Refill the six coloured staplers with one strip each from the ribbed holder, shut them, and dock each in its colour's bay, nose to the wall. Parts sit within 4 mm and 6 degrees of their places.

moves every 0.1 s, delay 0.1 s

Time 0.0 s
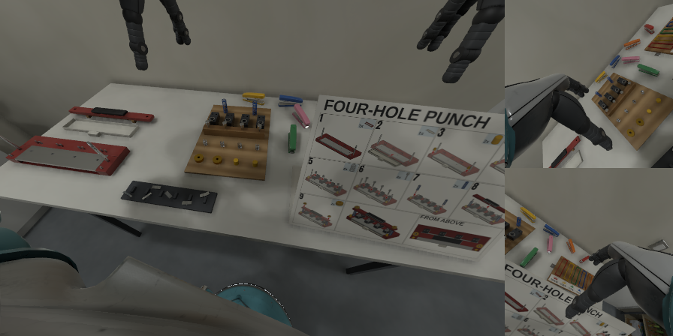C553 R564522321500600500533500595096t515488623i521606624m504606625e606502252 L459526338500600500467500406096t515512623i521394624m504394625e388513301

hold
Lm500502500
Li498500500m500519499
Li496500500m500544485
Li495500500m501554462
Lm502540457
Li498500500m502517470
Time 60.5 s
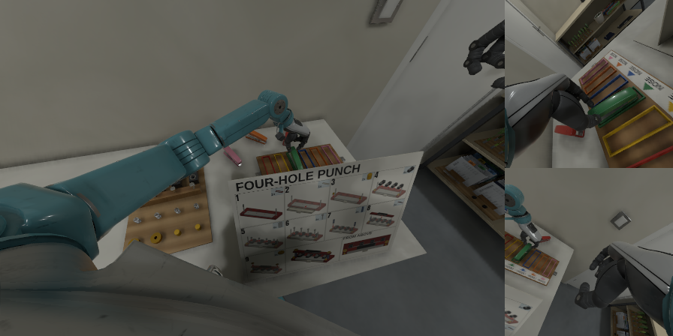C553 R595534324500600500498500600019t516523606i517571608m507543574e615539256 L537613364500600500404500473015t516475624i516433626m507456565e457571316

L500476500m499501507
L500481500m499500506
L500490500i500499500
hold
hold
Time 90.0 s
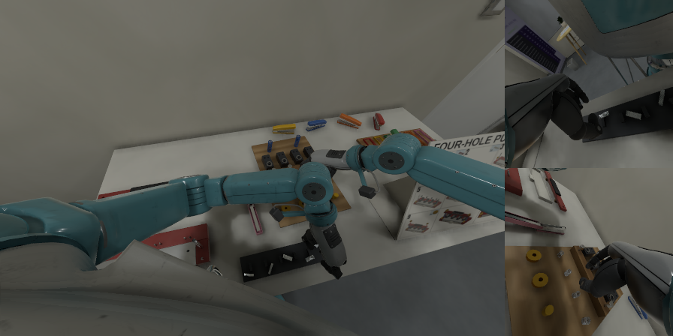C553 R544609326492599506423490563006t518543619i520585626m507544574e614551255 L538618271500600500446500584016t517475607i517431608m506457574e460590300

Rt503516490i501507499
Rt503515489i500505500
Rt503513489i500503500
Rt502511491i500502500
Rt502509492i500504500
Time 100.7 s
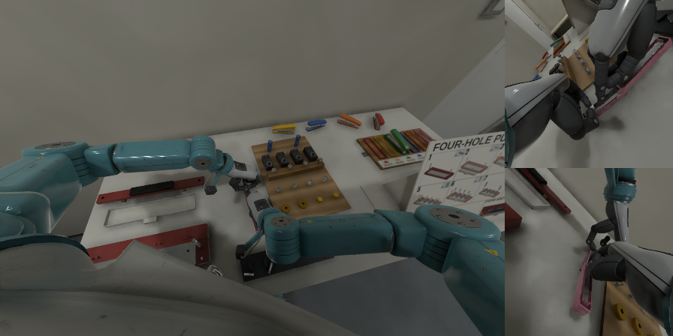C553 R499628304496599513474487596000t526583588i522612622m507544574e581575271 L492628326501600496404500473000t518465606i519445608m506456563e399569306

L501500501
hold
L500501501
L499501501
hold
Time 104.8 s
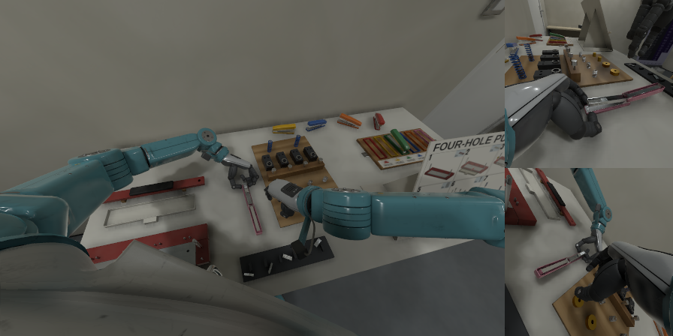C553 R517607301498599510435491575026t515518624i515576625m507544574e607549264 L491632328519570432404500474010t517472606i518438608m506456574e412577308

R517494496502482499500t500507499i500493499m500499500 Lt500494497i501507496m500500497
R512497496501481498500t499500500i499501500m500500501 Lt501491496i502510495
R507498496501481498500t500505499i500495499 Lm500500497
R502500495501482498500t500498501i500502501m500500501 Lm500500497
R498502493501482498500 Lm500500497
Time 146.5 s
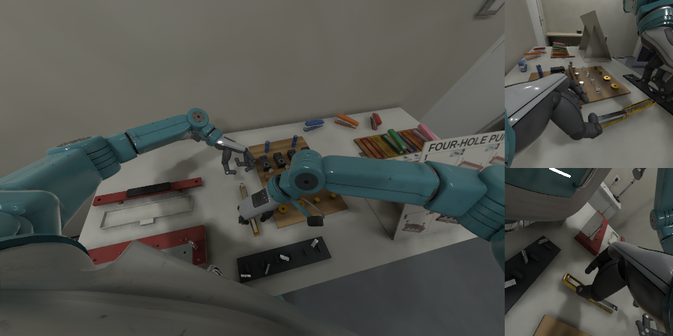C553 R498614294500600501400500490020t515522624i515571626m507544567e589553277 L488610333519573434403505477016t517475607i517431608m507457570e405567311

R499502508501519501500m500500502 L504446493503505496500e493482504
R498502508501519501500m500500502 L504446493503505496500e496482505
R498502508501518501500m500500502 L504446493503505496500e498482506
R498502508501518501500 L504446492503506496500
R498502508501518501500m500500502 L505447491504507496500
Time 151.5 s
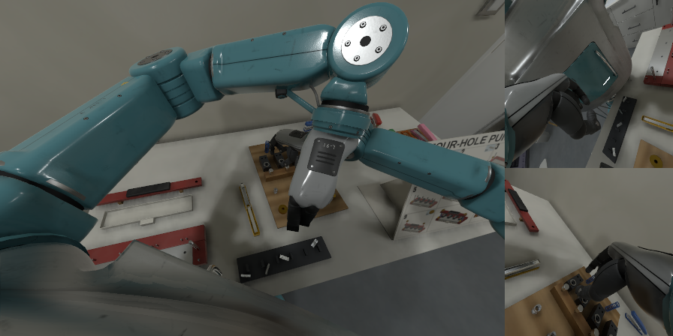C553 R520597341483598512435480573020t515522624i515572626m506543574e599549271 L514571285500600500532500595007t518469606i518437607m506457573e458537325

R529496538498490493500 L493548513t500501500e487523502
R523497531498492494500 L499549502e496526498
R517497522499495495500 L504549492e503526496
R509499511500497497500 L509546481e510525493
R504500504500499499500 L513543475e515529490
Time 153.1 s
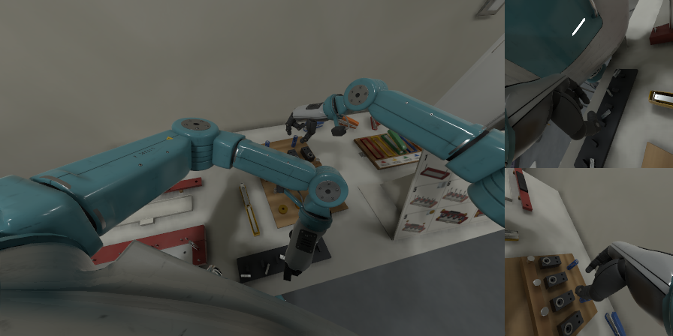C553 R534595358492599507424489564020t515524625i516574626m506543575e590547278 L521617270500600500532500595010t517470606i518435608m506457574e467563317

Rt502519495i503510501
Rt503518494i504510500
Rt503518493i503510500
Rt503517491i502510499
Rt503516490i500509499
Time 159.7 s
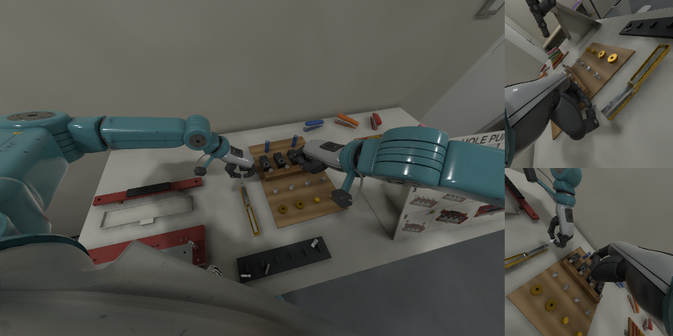C553 R527590312497600509461490592000t524581591i521610623m506543575e609545263 L488619334500600500402500482000t517466606i519446608m507456563e397555311

R458531495500507501500 L494504511500489500500
R459534499500504500500e461526525 L497502506500494500500
R460535501501503500500e460525520
R460535501501503500500e459526515
R462534501500503500500e460526511
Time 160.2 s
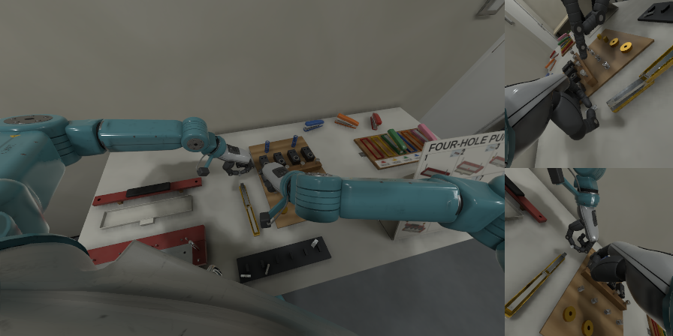C553 R505608312497599510470490595000t524581591i521610623m506543575e588560275 L487621337500600500404500472000t517466606i519446608m507456563e396556310

R469528501e468521507
R478520501500501500500e478515503
R488511500e488508501
R495504500
R499501500
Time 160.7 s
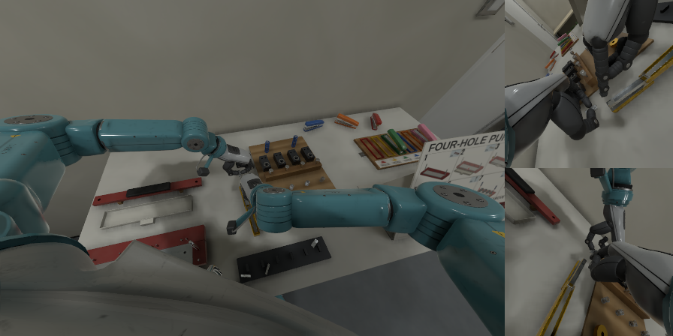C553 R495617312497600510472490596000t524581591i521610623m506543575e576566278 L487620337500600500404500472000t517466606i519446608m507456563e396556311

hold
hold
R499509503501500501500t503503496
R497517505
R498518504
R499515501
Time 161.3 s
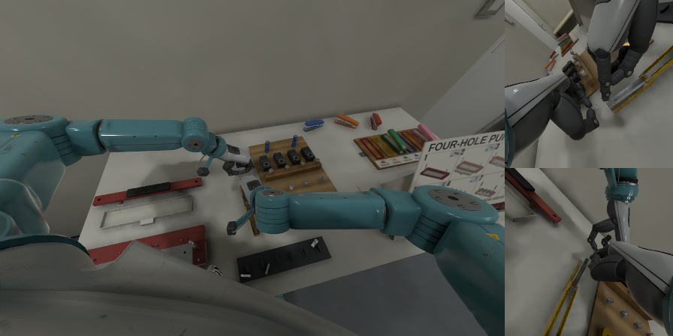C553 R494622313497599510472489595000t526582590i521610623m506543575e575569276 L487620337500600500404500472000t517466606i519446608m507456563e396556310

R500513500
R500512499
R502509495i501496501 L500500500
R503505490i501494502e503501499
R504503488t500501498i502492503
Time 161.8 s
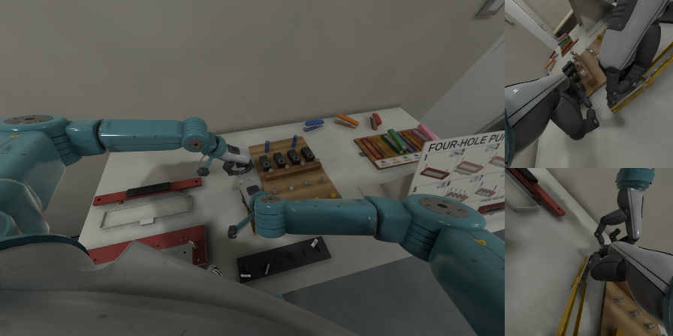C553 R494628312496599511472488595000t527583589i521610622m506543575e576572275 L487620337500600500404500473000t517466606i519446608m507456563e396556311

R504502487i501491504
R504502487
R504503487i501490503
R504503486i500490503
R504504487i500493503
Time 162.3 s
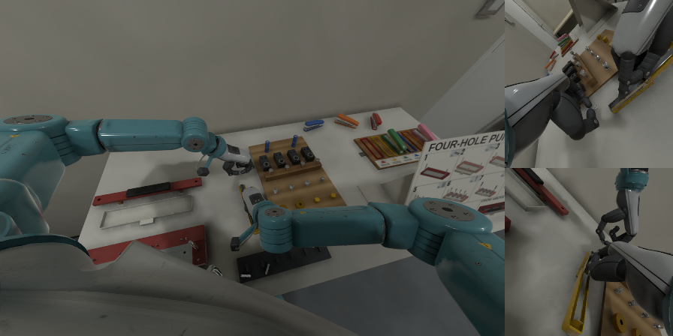C553 R496627306496599512472487595000t527581591i522607623m506543575e578573273 L487620337500600500404500472000t517466606i519446608m507456563e396556311

R503504491i500495502
Ri500497501
Ri500496501
hold
Ri501498501 L501500499
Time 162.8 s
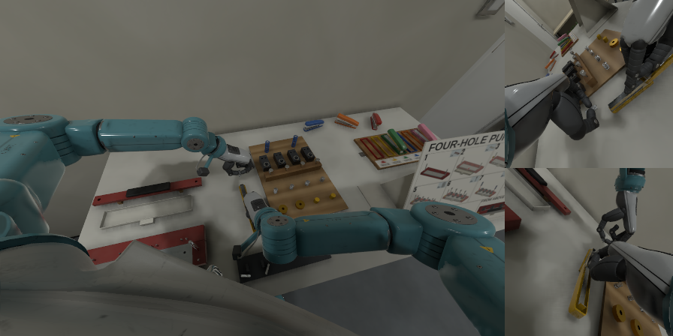C553 R497627303496599512472487595000t527581591i521609623m506543575e579574272 L487620337500600500404500472000t517466606i519446608m507456563e396556311

R501504499i501500500 L502503493499500500500
R501505499i502501500 L503506486498500499500
R501505498 L504509481498500499500
R501505498i502497501 L504510479497499499500
Ri501493503 L504511483
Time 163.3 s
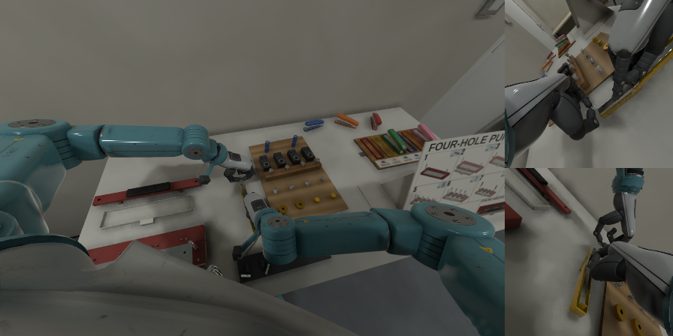C553 R497628303496599512472487595000t527582589i522614621m506543575e579574272 L488624329501600497404500472000t517466606i519446608m507456563e396558309

Ri501490504 L503511489
L502509495
L500507499499500500500
L500504501
L501502500
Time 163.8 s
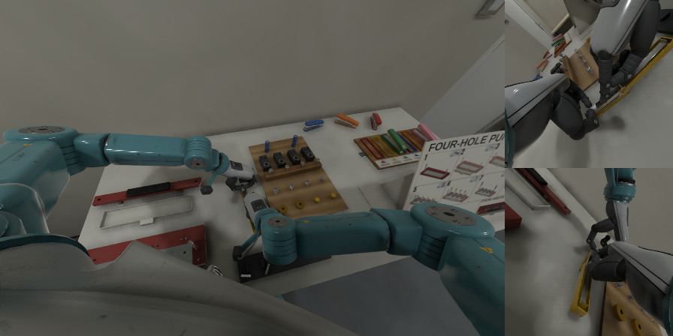C553 R497628303496599513472487595000t527582590i522610622m506543575e579574272 L489628326501600496404500472000t517465606i519445608m507456563e397561309

L501501500
L501501501
L502501501
hold
hold
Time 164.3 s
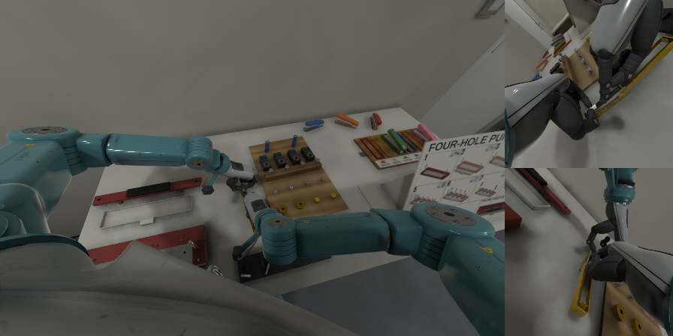C553 R497628303496599513473487595000t527582590i522610622m506543575e579574272 L490628326501600496404500472000t518466606i519446608m507456563e398561309

L500501500
L499501500
hold
hold
L500500500
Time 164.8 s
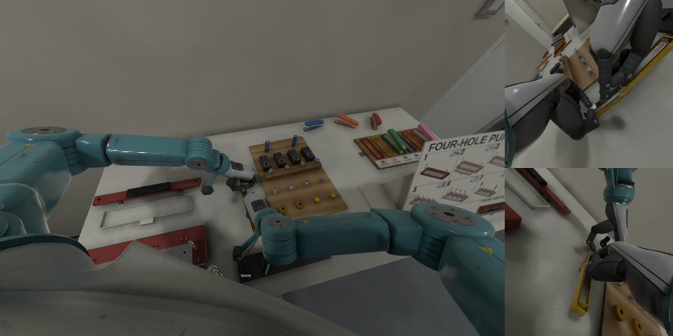C553 R497628303496599513472487595000t527582590i522610622m506543575e579574272 L490628326501600496404500472000t517465606i519445608m507456563e397561309

hold
L499500501
L499500500
L498500500
hold
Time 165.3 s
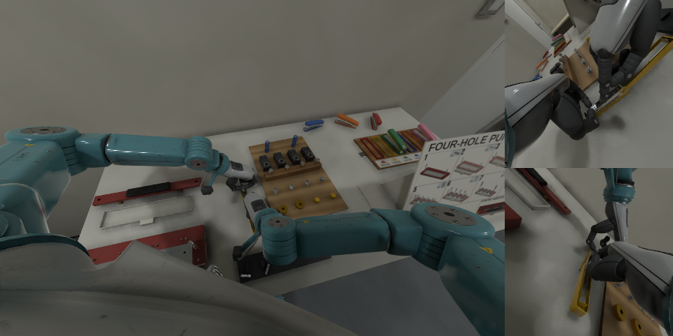C553 R497628303495599513472487595000t527582590i522610622m506543575e579574272 L489628326501600496404500472000t518465606i519445608m507456563e397561309

L498501500
L498501500
L499501500
L500501500
hold
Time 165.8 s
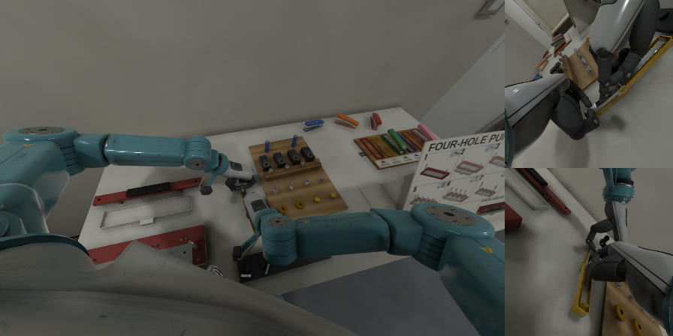C553 R497628303495599513472487595000t527582590i522610622m506543575e579574272 L489628326501600496404500472000t518465606i519445608m507456563e397561309

hold
L500501501t500498499i500502499
L500501502t501500500i500501500
Lt500501500i500499500
L500500501t500502500i500498500
L500496501498500499500t500503500i500497500
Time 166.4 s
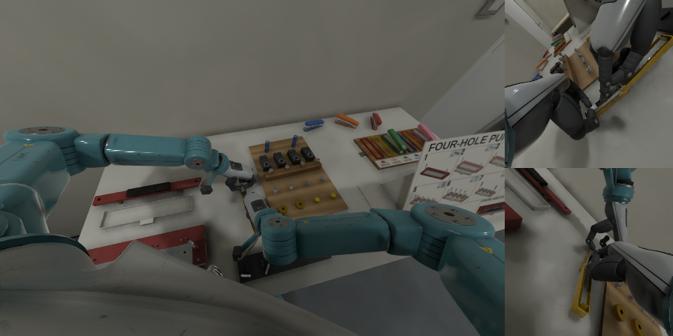C553 R497628303495599513472487595000t527582590i522610622m506543575e579574272 L489628326501600496404500472001t518466606i519445608m507456563e397561309

L499492503495500498500t500503500i500496500
L498494506490500497500t499508500i498490500m500501504
R501505500 L498499507485500496500t499511501i498485500m500500506
R500504503496500498500 L498501508482500495500t499510501m500500506
R500502505 L498501509481500494500t499504500m500500506
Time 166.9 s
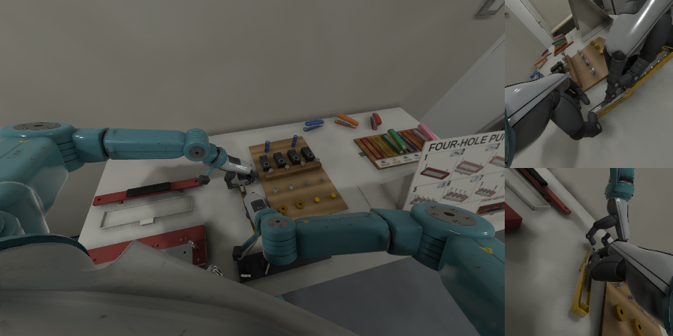C553 R497628303496599512472487595000t527582590i522610622m506543575e579574272 L488626328506597478404500472018t517477607i517431608m507456568e397559310

R500497506496501497500 L498502509481500494500m500500505
R501491504e497489508 L498502508482500494500
R502480499497500498500i500494502e500485508 L498502507482500494500
R502471495i500493502e502485507 L499503507482499494500
R502471494e502487506 L500506504483499495500
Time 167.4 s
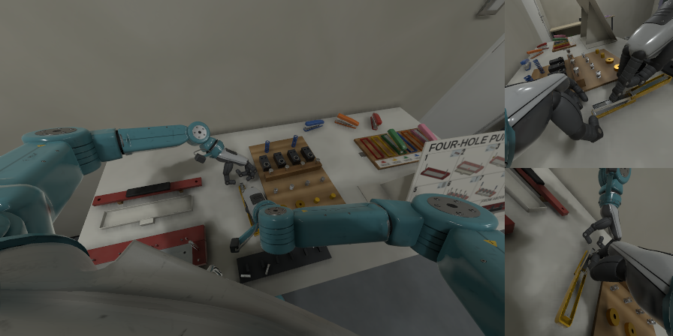C553 R497621304498600509472491596000t527580591i523606624m506543575e579569275 L488627331516583447404500472022t516479607i517428608m507456574e404566311

R502478494e502490504 L500509499485500496500
R501488497e501494502 L502512493490500497500
R500496499e500498501 L503513490
Re500500501 L502510492
L501505496
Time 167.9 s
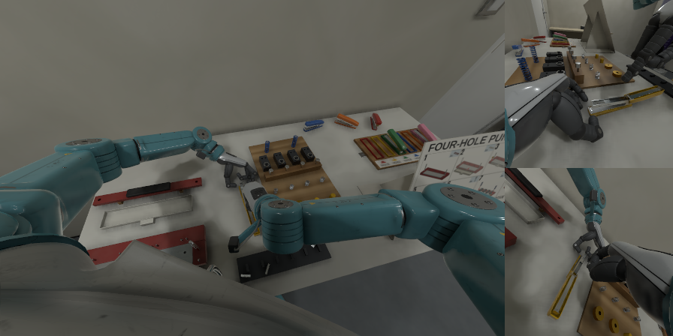C553 R498613302499600508472492596000t527580592i522604625m506543575e579566277 L488632328521571432404500471022t516479607i517428608m507456574e408571311

hold
L500501499
hold
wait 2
R506498499500496500500t493468525i493493500 L500501498t500495500i500505500
R513496498500491500500t488441533i492487500 L500501497
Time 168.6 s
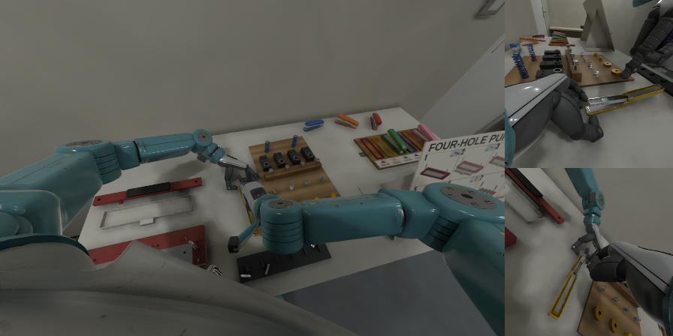C553 R498613302499600508470492595000t526575598i520600626m506543575e580565276 L489632328521571432404500471021t517478606i517429608m507456574e408571310

R520493498501486500500t489446526 Li501505500
R525492498501483499500i499494498 Lt500498500i500505500
R527492497501482499500t498484501i500493499e539475484 Lt500498500i500505500
R527492497501481499500t499497500i500488500 Lt500498500i500505500
R527491497501481498500t500496500i500487500 Lt500497500i500505500
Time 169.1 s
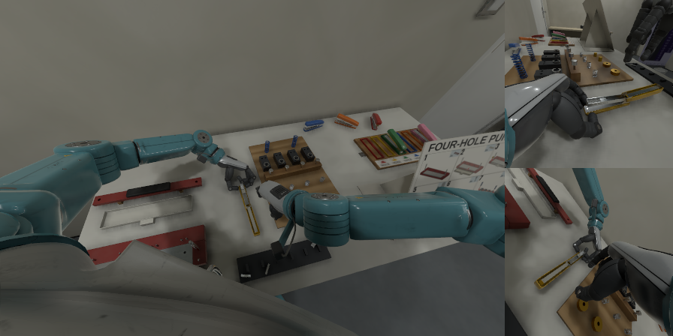C553 R511609301498599510442491581029t515519624i515584625m506543575e600555269 L489632327521571433404500471012t517473606i518437608m507456574e408572310

R526492497501481498500t500502500i500489500 Lt500496500i500505500
R523493497501482499500i500498500m500500499 Lt500499499i500502499
R518495496501482499500t501510499i501494499m500500497 Lt500495498i501505497m500500498
R512497495501481498500t500499500i500500501m500501500 Lt501491496i502508495m500500497
R508499495501481498500t500504499i500493499m500500499 Lt500494498i501506497m500500497
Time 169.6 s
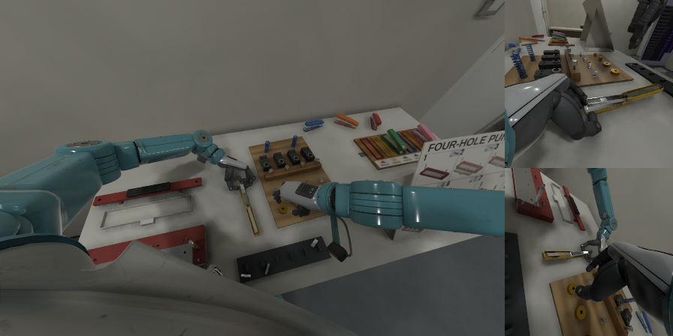C553 R522606299497599512417491556018t515525624i516573625m506543573e612542260 L489632327521571433404500471009t518471607i518438608m507456572e408572310

R503500495501481498500t500497501i500500501m500500501e499476503 Lt500496498i501506497m500500497
R498502495502482498500m500500501e494476508 L500501500t500498498i501504497m500500497
R492504494502482498500e488480513 Lt500497498i501505497m500500497
R487506493501481498500t500499500e483484517 L500502500i501507497m500500497
R482508491501481498500e477487521 L500502500t499499499i500505498m500500497
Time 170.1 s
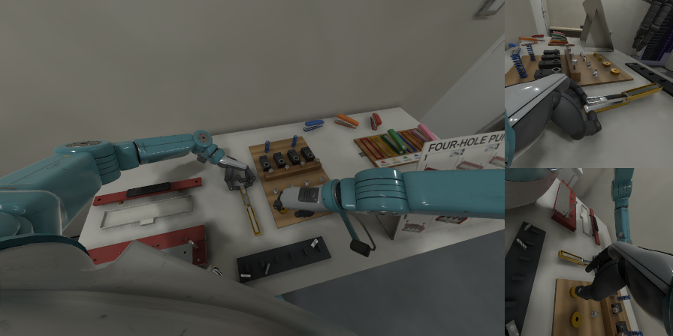C553 R520607295496599514403493524021t515522625i516573626m506544574e608531265 L489632327521571433404500471009t518470606i518437608m507456567e408572310

R478509492502481498500 Lt499498498i500506497m500500497
R476510491502481497500 Lt499497498i501507497m500500497
R475510491502481497500 Lt500495498
R475511492501482498500 Lt500494497i502509496m500499498
R476512492501482498500e473508517 Lt500493497
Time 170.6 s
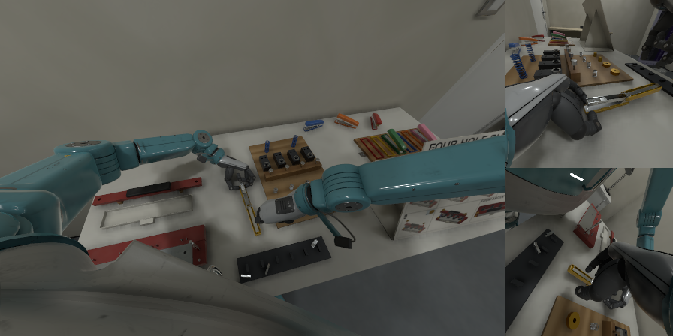C553 R507612291495599515401497489022t515521624i516573626m506544574e591525277 L489632327521571433404501471009t518470606i518438608m507456563e408572310

R479518494502485498500e485528511 Lt500493496i502510495
R484524497501489499500e492541506 Li501510495
R490525501501494499500e495539502
R496522503i500500499e500532498
R499513503
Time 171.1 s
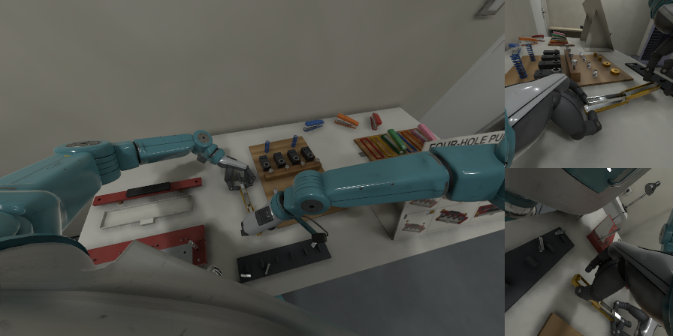C553 R499624290495598517404500471022t515521624i516573626m506544574e586543280 L489632327521571433404501471009t519470606i518437608m507455562e408572310

R501505501500500500500
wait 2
Rt500503500i500499500
Rt500505500i500497500
hold
Rt500505500i500497500
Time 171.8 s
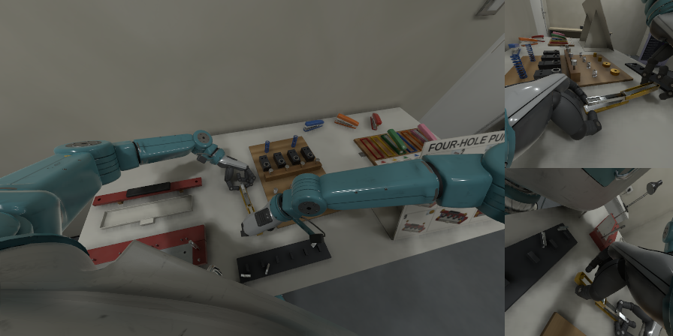C553 R500625290495598517404500471018t515524624i516571625m506544574e587544280 L489632327521571433404501471009t518470606i518437608m507455562e408572310

Rt500499500i500497500
Ri500497500
Ri500497500
Ri499497500
Ri499497500
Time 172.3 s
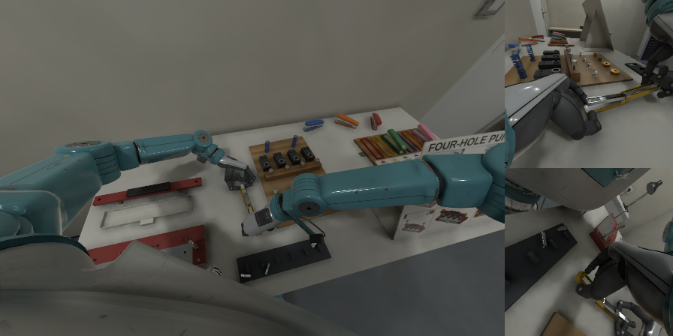C553 R500625290495598517404500471016t515524624i516567625m506544574e587544280 L489632327521571433404501471009t518470606i518437608m507455562e408572310

Ri500496500
Ri500496500
Ri500496500
Ri500496500
Ri501496500
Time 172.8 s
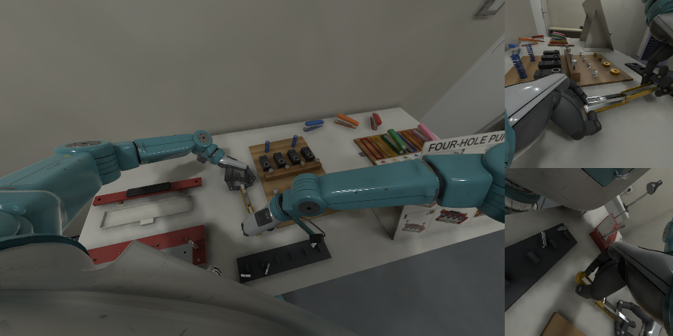C553 R500625290495598517404500471013t515524624i515561625m506544574e587544280 L489632327521571433404501471009t518470606i518437608m507455562e408572310

Ri501496500
Ri501496500
Ri500496500
Ri500496500
Ri500495500
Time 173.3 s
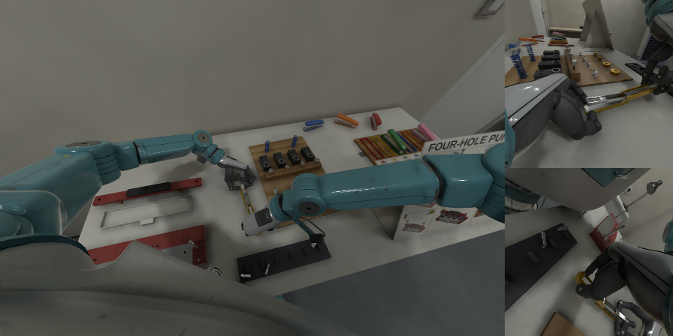C553 R500625290495598517404500471011t515524624i516555626m506544574e587544280 L489632327521571433404501471009t518470606i518437608m507455562e408572310

Rt500505499i500497499
Rt501512497i502492496m500500498 Lt499493496i502510496
Rt502519495i503486493m500500497
R500500501499500500500t501520495i503483492m500500497
R500498501496500499500t501518496m500500497
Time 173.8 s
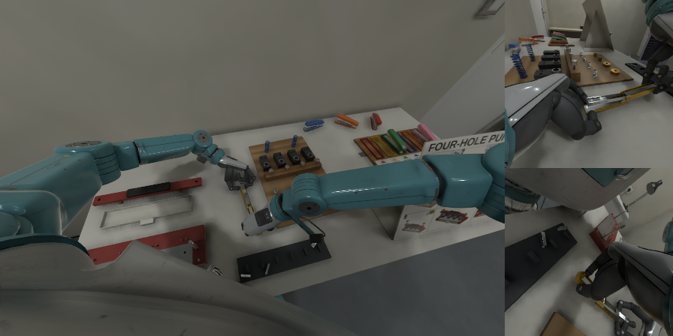C553 R500625290495599517404500471007t516527624i518554625m506544572e587544280 L489632327521571433404501471009t519470606i518438608m507455562e408572310

R500496501493500498500m500500497
R499494502489499496500t501517495m500500497
R499493502487499495500m500500497
R499492503486499495500
R499492504486499495500m500500497
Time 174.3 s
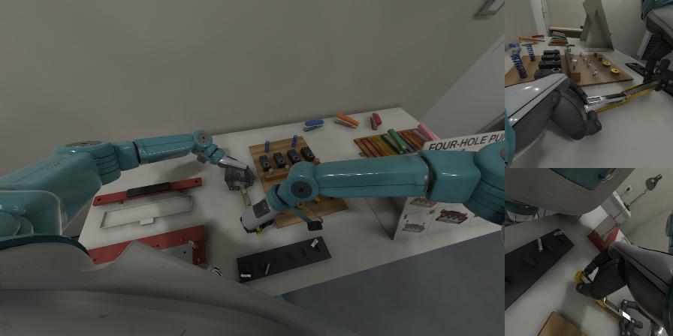C553 R500622291501600499404501471006t516527624i519554625m507544567e583546281 L489632327521571433404501471009t519470607i518438608m507455562e408572310

R498490505487499496500
R498487507489499497500t501517495m500500497
R497483510e490493505
R497481513500499500500e494488504
R496481516504498502500m500501499
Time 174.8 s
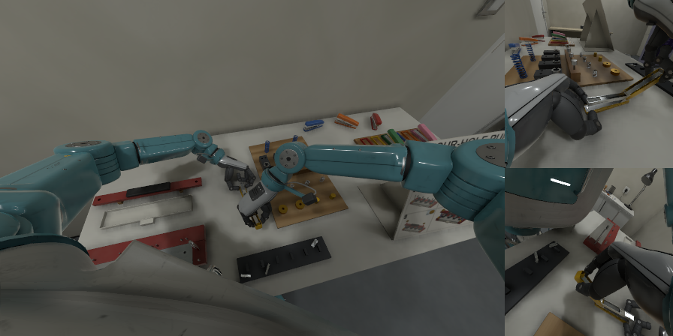C553 R499615294506598481405500469007t517527624i520554625m507544564e578545284 L489632327521571433404501471009t519470607i518438608m507455562e408571310

R495483518505498502500
R494487520506499502500
R494490522506499502500
R493494524506500502500
R492498524506500502500
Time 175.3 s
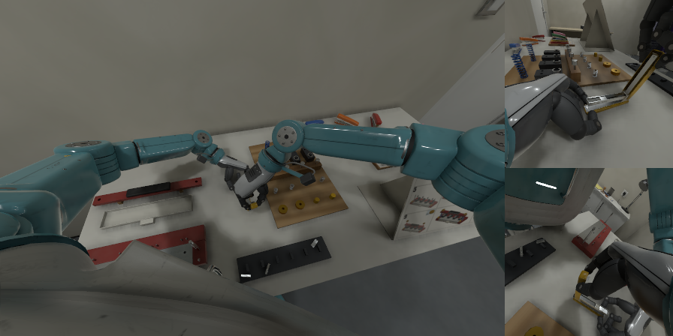C553 R496607305503600491406500467007t516527624i520553625m507545563e574543285 L489632327521571433404501471009t519470607i518438608m507455562e408572310

R492502524506500502500t502517495
R492506523506500502500
R493510522
R493513521502500501500
R493516519e480521500
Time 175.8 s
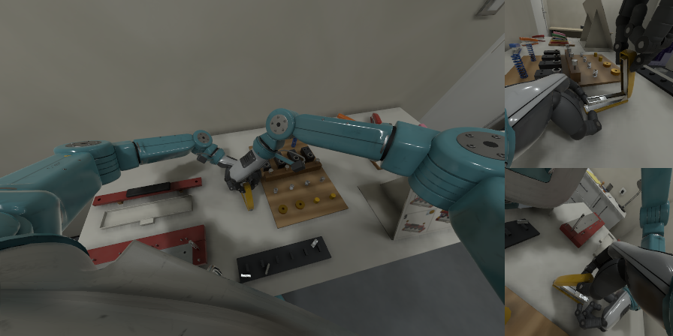C553 R491609318500600499406499467006t516528624i520553625m507545563e566547286 L489632327521571433404501471009t519470607i518438608m507455562e408572310

R494519517t503517496e479524498
R496521513e480522497
R497521510e482519496
R499518506e486515498
R500514504t504518494i500484493
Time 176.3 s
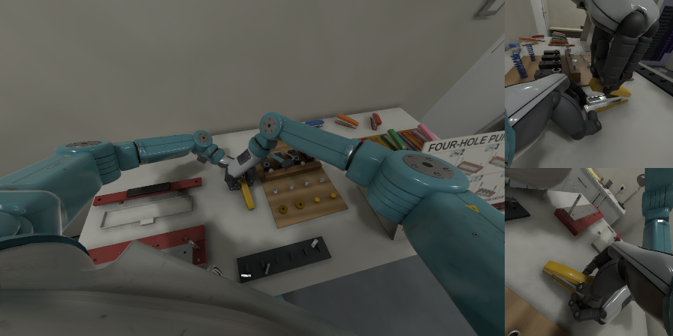C553 R488619325499600499406499467007t516527625i520553625m507545563e556558285 L489632327521571433404501471009t519470607i518438608m507455562e408572310

R500509502
R500505501
Ri498483492 Lt497493495
hold
hold
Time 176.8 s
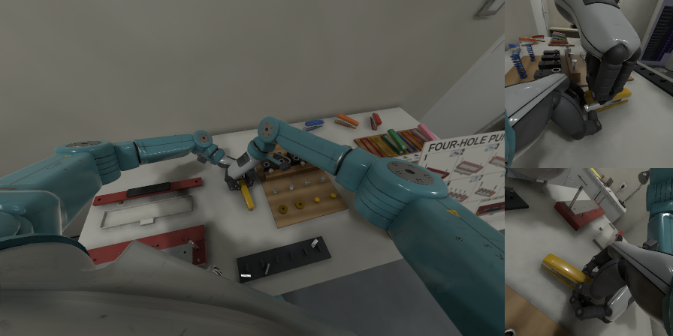C553 R488622326499600500406499467007t517527624i518553625m507545563e554559285 L489632327521571433404501471009t518470606i518437608m507455562e408572310

Rt505518495i503485494
hold
hold
Rt503517495i501482492 L499502500t499495498i501508496
L499501500t499498499i500503499
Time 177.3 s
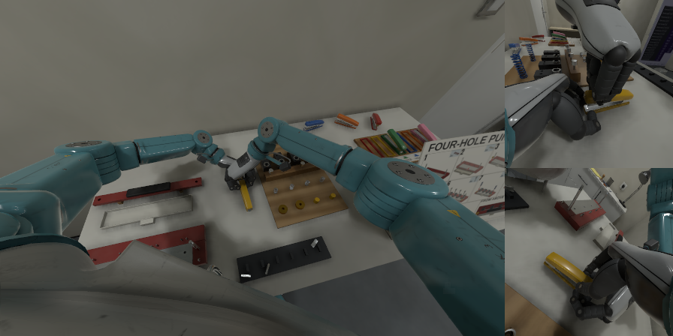C553 R488622326499600500406499467007t518528624i519554626m507545563e554559284 L489632327521571433404501471009t518470606i518437608m507455562e408572310

L499500500t500501500i500499500
Ri503484493 L499499500t500502500i500499500
Lt500503500i500498500
R501499500 L500497501t500503500i500498500
R501489500 L498493507t499506500i499494499m500501502
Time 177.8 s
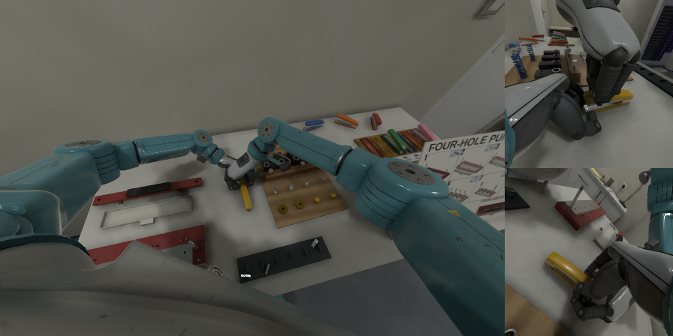C553 R488622326499600500406499467007t518527624i518554625m507545563e554559284 L489632327521571432404500471013t517472606i518434609m507455562e407571310

R501477501 L496486513t500504500i499494499m500501506
R503463502500501500500t502517495i502483492 L495473514i499495499
R507454502500503500500e518474505 L496461510i499499499m500500506e491479507
R512451503500505500500t501517495i499482491e523471504 L498454503i500501500m500500506
R517451504500507500500t503517495i494481491e524473502 L500451496
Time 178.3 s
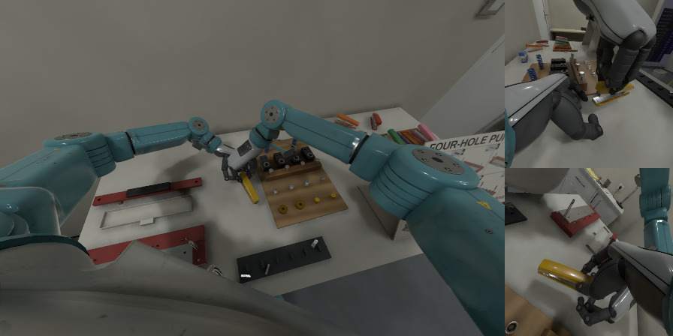C553 R491604327500600500405500470006t516528624i527552625m507545563e563548287 L487618332521571433404500471019t517477606i517428607m507456570e404563313

R523454506499510500500t506517495e527475498 L501450493
R529458508499512500500i499483493 L501450492m499500501
R536468510500515500500 L501451490
R542479512500517500500i503485493 L501452486m500500501
R545488512499518500500 L501456479
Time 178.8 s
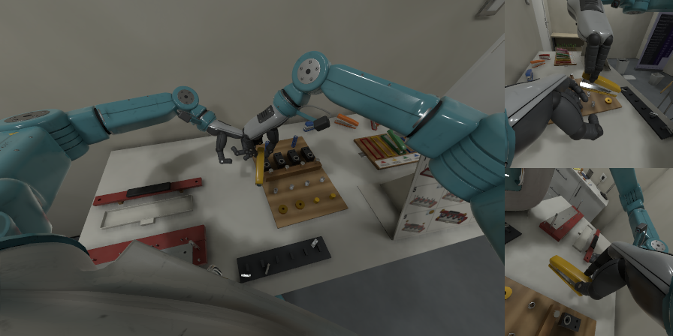C553 R506583331500600501400500492007t520527624i516553625m507545563e580538283 L487591328521571433404500471019t517477606i517429608m506456574e396552312

R545492512499519500500t500518495i503484493e533492486 L501461470
R544494512500519500500e531491485 L501470462
R544494512500518499500 L501478456
R544494512500518499500t499517495 L502483453
R544494512500518500500 L502484453e488488490
